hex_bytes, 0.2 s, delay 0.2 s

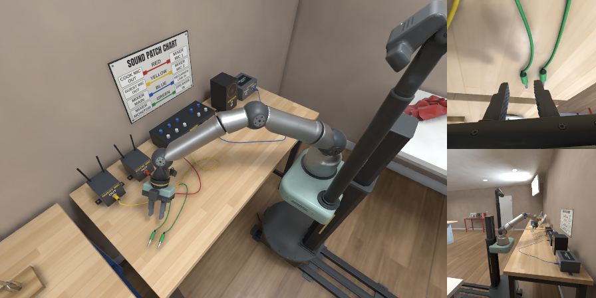R -250 811 397, -17 83 -54, 95 -1 -31, 34. Base. Camera 878, 1 74 67, 100 -1 0

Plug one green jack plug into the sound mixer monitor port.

7E87FC81E7EC80D7CCB0A800800800
